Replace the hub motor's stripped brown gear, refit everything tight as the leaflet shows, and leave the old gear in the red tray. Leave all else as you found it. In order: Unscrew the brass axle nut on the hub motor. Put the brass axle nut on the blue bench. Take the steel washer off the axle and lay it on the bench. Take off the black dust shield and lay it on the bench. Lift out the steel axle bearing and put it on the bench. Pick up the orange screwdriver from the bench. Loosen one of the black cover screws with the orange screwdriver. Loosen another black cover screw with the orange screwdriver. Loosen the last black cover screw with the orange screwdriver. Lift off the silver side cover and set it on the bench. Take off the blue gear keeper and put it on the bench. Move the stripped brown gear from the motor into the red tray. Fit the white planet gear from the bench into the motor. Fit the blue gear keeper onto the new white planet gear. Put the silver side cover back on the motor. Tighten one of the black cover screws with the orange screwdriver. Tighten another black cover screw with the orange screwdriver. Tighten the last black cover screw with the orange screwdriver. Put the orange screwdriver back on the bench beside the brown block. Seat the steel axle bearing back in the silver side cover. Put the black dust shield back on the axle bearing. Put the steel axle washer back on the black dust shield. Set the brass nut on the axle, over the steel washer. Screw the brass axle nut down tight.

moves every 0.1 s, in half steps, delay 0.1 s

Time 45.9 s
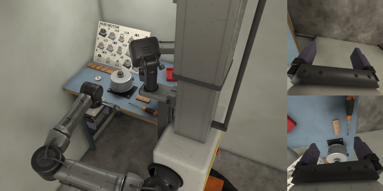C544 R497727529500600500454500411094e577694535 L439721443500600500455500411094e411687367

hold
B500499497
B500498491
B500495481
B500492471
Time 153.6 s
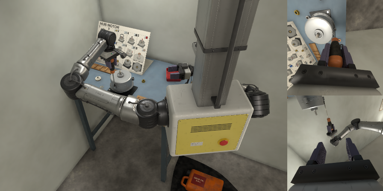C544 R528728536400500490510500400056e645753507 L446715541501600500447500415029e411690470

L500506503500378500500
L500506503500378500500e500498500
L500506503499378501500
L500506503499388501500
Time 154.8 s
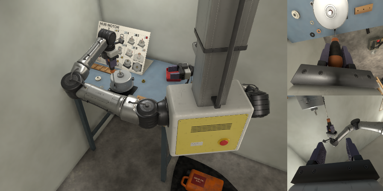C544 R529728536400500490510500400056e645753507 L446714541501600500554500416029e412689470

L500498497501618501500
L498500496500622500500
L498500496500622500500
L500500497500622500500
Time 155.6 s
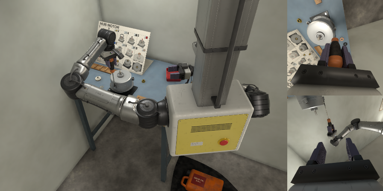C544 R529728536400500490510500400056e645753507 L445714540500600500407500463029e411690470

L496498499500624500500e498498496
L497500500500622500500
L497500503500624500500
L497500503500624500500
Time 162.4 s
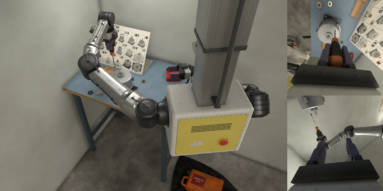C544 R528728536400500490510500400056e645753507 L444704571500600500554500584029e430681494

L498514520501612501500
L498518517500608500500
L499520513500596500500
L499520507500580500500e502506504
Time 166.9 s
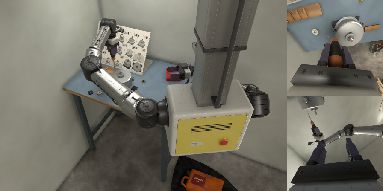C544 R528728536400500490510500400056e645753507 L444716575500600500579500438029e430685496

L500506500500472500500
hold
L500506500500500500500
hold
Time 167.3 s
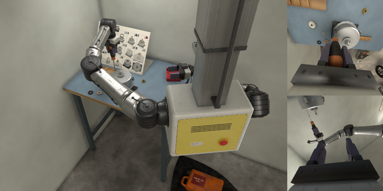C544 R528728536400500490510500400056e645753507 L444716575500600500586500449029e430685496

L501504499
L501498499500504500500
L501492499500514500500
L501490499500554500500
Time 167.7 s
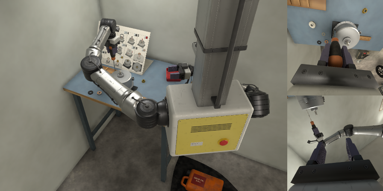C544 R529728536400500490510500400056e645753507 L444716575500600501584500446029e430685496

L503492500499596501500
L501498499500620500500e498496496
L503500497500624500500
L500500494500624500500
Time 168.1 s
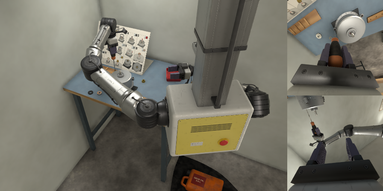C544 R529728536400500490510500400056e645753507 L445715575500600500511500401029e430685496

L498500496500624500500
L497500497500624500500e497498497
L499500499500622500500
L497498497500622500500
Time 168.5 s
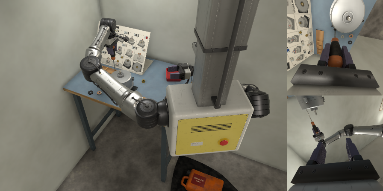C544 R529728536400500490510500400056e645753507 L444715574500600500437500422029e429685495

L497500497500624500500
L496500499500624500500e498498496
L496500499499624501500
L496498502501624501500
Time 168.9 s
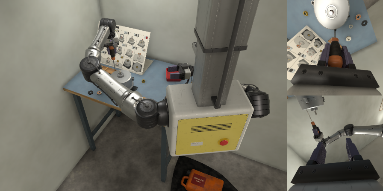C544 R529728536400500490510500400056e645753507 L443715573500600500400500500029e429685495

L497500503500624500500
L497500503500624500500e501500501
L497498503500624500500
L497498503501624501500
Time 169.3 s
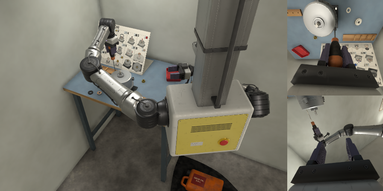C544 R529728536400500490510500400056e645753507 L443715574500600500438500578029e430686495

L500500503501624501500e501498501
L500500503500624500500
L500498503500622500500
L500500503500602500500
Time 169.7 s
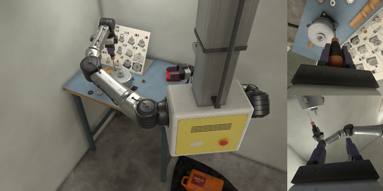C544 R529728536400500490510500400056e645753507 L443715575500600500522500598029e430686496

L502500504500578500500e503494500
L501506501500544500500
L500510500500508500500
L499512499500454500500
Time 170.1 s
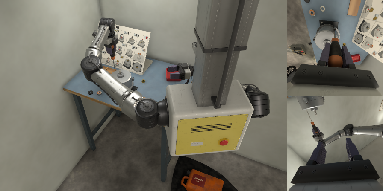C544 R529728536400500490510500400056e645753507 L443716575500600500554500584029e430686496

L500506497500410500500
L500504497500386500500
L500504497500380500500e497502497
L500504497500378500500
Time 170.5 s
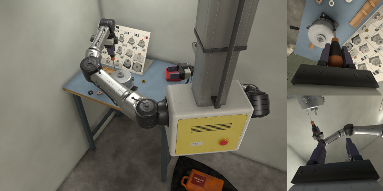C544 R528728536400500490510500400056e645753507 L443716574500600500484500599029e430687496

L501504496500378500500e495498493
L501504496500380500500
L503504497500378500500
L503504497500378500500e497500497
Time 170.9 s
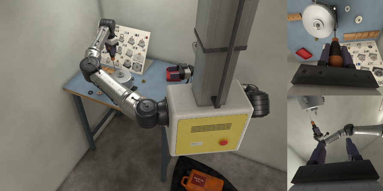C544 R528728536400500490510500400056e645753507 L443716574500600500409500542029e429686495

L504504498500380500500
L503504500500380500500
L503504500500378500500e500500497
L503504500500378500500
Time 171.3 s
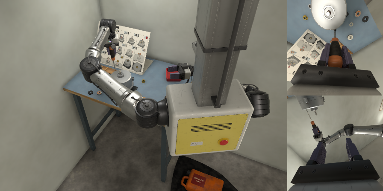C544 R528728536400500490510500400056e645753507 L444716574500600500405500468029e429686495

L503504500500380500500
L501504501500380500500e500498497
L501504501500380500500
L500504503500378500500
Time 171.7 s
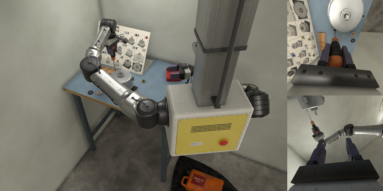C544 R528728536400500490510500400056e645753507 L444716574500600500462500407029e430686495

L500504503500380500500
L500504503500380500500e501498501
L500504503500380500500
L500504503500380500500
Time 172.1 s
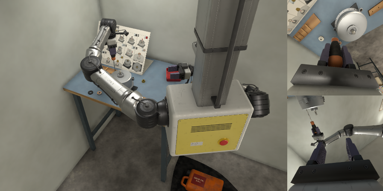C544 R528728536400500490510500400056e645753507 L444716575500600500547500411029e430685496

L499504501500388500500e501496501
L499504501500428500500
L500504500500472500500
hold
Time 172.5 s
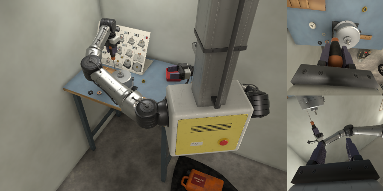C544 R528728536400500490510500400056e645753507 L444716575500600500585500447029e430685496

hold
L500498500500502500500
L500492500500512500500
L501490499500554500500
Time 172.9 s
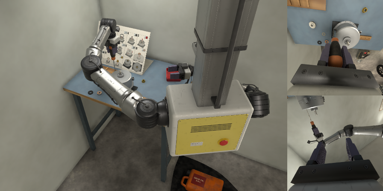C544 R529728536400500490510500400056e645753507 L444716575500600500584500445029e431685496

L503492497500598500500
L501498496500618500500
L500500497500622500500e497500497
L500500497500624500500
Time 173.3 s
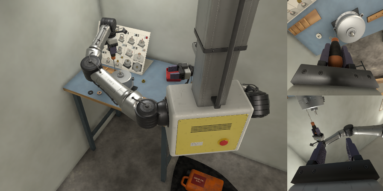C544 R529728536400500490510500400056e645753507 L444715575500600500521500402029e430685496

L500500497500624500500
L498500496500624500500e497500497
L498500496500624500500
L497498497500624500500
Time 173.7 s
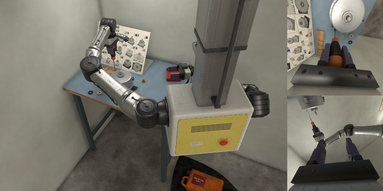C544 R529728536400500490510500400056e645753507 L444715574500600500437500423029e429685495

L496500499500624500500e499498499
L496500499500624500500
L496498499500624500500
L496500502499624501500
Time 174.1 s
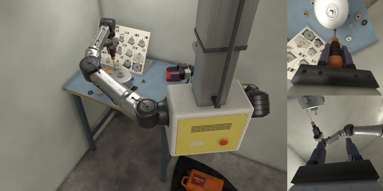C544 R529728536400500490510500400056e645753507 L443715573501600500400501501029e429686495

L497500503501624501500e501496501
L497500503501624501500
L496498502500624500500
L497500503500624500500
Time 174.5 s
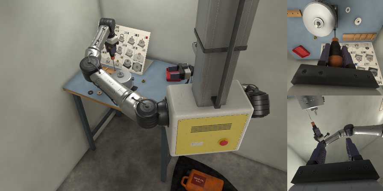C544 R528728536400500490510500400056e645753507 L443715574500600500439500579029e429686495

L500500506500624500500e503498500
L502498504500624500500
L502498504500620500500
L500500503500602500500
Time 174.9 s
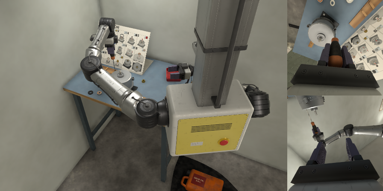C544 R529728536400500490510500400056e645753507 L443715575500600500523500597029e430686496

L500500503501578501500
L501506501501544501500e499498499
L500512500500508500500
L499510499499454499500
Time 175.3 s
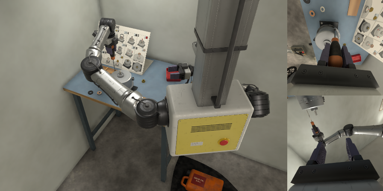C544 R529728536400500490510500400056e645753507 L443716575500600500555500583029e430686496

L499504499501408499500
L500504497500386500500e497500497
L501504496500380500500
L501504496500380500500
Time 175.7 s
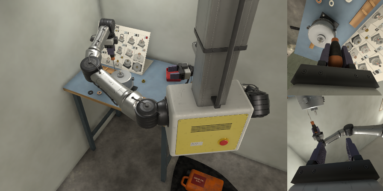C544 R528728536400500490510500400056e645753507 L443716574500600500474500597029e430686496

L501504496500378500500e495500493
L501504496500378500500
L503504497500380500500
L503504497500380500500e497500497
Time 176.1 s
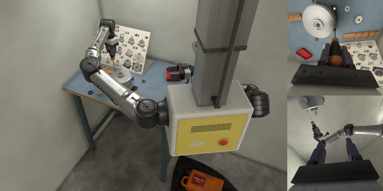C544 R528728536400500490510500400056e645753507 L443716574500600500410500543029e429686495

L504504498500378500500
L503504500500378500500
L503504500500380500500e500502500
L503504500501380499500
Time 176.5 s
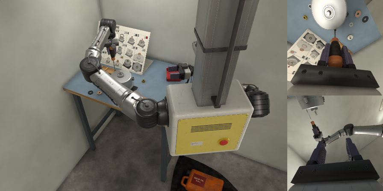C544 R528728536400500490510500400056e645753507 L444716574500600500405500469029e429686495

L503504500500380500500e500494497
L501504501500380500500
L503504503500380500500
L502504504500380500500
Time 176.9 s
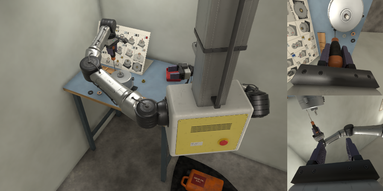C544 R528728536400500490510500400056e645753507 L444716574500600500472500404029e430686495

L500504503500380500500
L500504503500380500500e501500501
L500504503500380500500
L499504501500380500500e502496504
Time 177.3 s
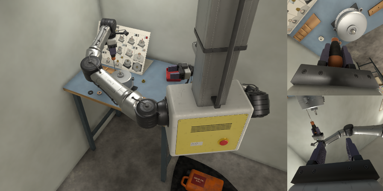C544 R528728536400500490510500400056e645753507 L444716575500600500546500411029e430686496

L499504501500388500500
L499504501500428500500
L500504500500470500500
hold
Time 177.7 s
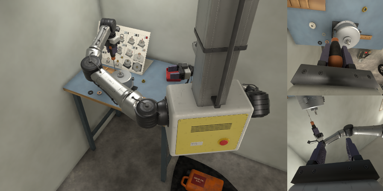C544 R528728536400500490510500400056e645753507 L444716575500600500585500448029e430686496

hold
L500498500500504500500
L500492500500514500500
L501490499500554500500
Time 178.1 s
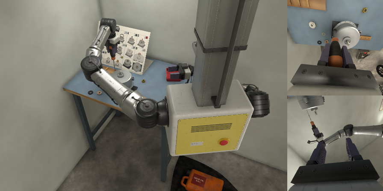C544 R529728536400500490510500400056e645753507 L444715575500600500581500441029e430685496

L503494497500596500500e498494496
L503498497500620500500
L501498496500624500500
L500500497500624500500
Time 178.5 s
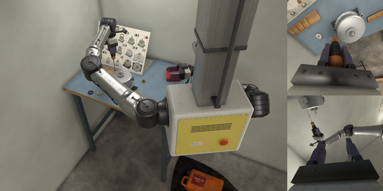C544 R529728536400500490510500400056e645753507 L444714575500600500520500402029e430685496

L498500496500622500500e497498497
L498500496500622500500
L497498497500624500500
L497500497500624500500e499500499
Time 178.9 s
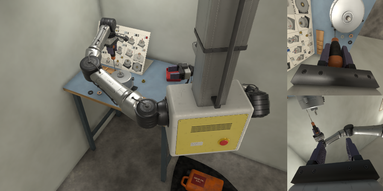C544 R528728536400500490510500400056e645753507 L444714574500600500436500423029e430686495

L497500500500624500500
L496498499501624501500
L496500499500624500500e499498499
L497500500500624500500
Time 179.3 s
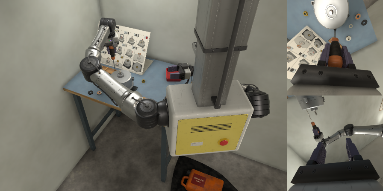C544 R529728536400500490510500400056e645753507 L443715573500600500400500501029e429686495

L497500503500624500500
L497500503501624501500
L497498503501624501500e501496501
L497498503500624500500
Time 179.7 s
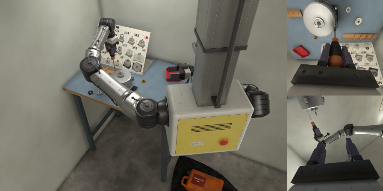C544 R529728536400500490510500400056e645753507 L443715574500600500439500579029e429686495

L499500504500624500500
L499500504500624500500
L502500504501620501500e503496506
L502500504501602501500
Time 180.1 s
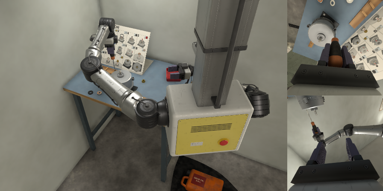C544 R529728536400500490510500400056e645753507 L443715575500600500523500597029e430686496

L501500501500578500500
L500506500500544500500
L500512500500510500500
L499510499500456500500
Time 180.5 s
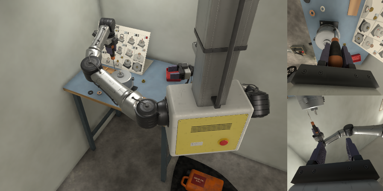C544 R528728536400500490510500400056e645753507 L443716575500600500552500585029e430687496

L499504499500408500500e499496499
L500504497500384500500
L501504496500380500500
L501504496500380500500
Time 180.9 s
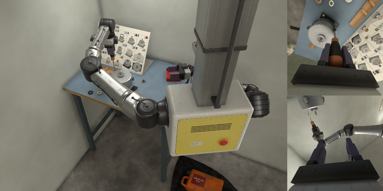C544 R528728536400500490510500400056e645753507 L443716574500600500485500599029e430686496

L501504496500378500500e495500493
L501504496501378499500
L503504497501378499500
L501504499500378500500e499500499
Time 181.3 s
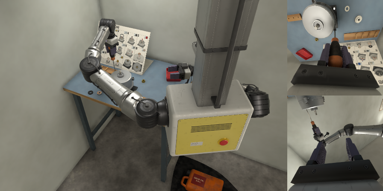C544 R528728536400500490510500400056e645753507 L443716574500600500410500543029e429687495

L503504500500378500500
L503504500500378500500
L503504500500380500500e500496497
L503504500500380500500
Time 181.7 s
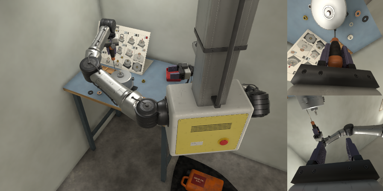C544 R528728536400500490510500400056e645753507 L444716574500600500405500469029e429686495

L503504500500380500500
L504504501500380500500
L503504503500378500500
L500504503500378500500e501500501
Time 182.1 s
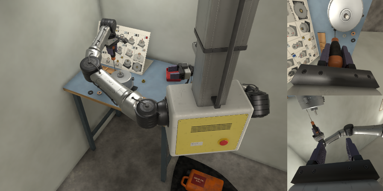C544 R528728536400500490510500400056e645753507 L444716574500600500461500408029e430686496

L500504503500378500500
L500504503500378500500e501494499
L500504503500380500500
L499504501500380500500
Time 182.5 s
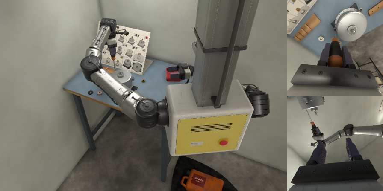C544 R528728536400500490510500400056e645753507 L444716575500600500546500411029e430685496

L499504501500388500500
L499504501500428500500
hold
L500504500500494500500
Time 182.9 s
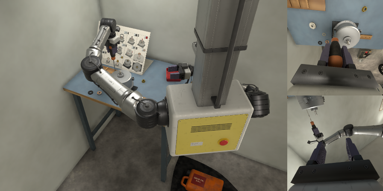C544 R528728536400500490510500400056e645753507 L444716575500600500585500447029e431686496

hold
hold
L500498500500502500500
L501492499500512500500
L501490499500554500500e500490497
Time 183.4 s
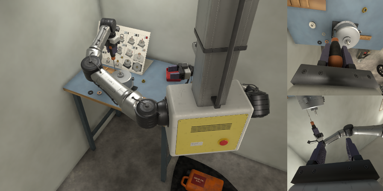C544 R529728536400500490510500400056e645753507 L444715575500600500584500446029e431686496

L501494499500596500500e500492500
L500498497500618500500
L501500496500622500500
L501500496500624500500e497500497
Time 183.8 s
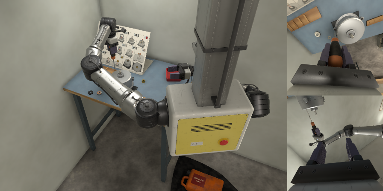C544 R529728536400500490510500400056e645753507 L444714575500600500531500405029e430685496

L500500497500624500500
L498498496500624500500
L497500497500624500500e497500494
L497500497500624500500
